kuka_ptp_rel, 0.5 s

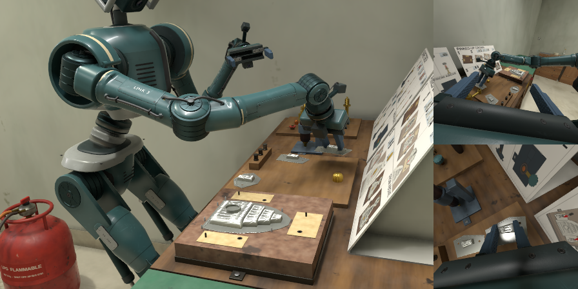R joints 70 6 -64 55 -102 67 -33, 611 58 70, 17 54 -82, 96 -29 0, 31. L joints -2 31 39 137 -69 76 -37, 338 229 278, 49 -87 -7, -87 -48 -12, 110. Torso joints 317. Base. Camera 757 -1074 448, -38 87 -31, 93 37 -7

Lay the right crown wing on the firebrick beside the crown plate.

R: PTP_REL {A1 -2.97, A2 11.60, A3 -0.28, A4 21.39, A5 -13.11, A6 0.36, A7 31.27}
R: GRIP(0.0)
L: PTP_REL {A1 -0.11, A2 -0.13, A3 -0.02, A4 -0.03, A5 -0.04, A6 0.04, A7 -0.18}
SET_torso({t1 0.8})
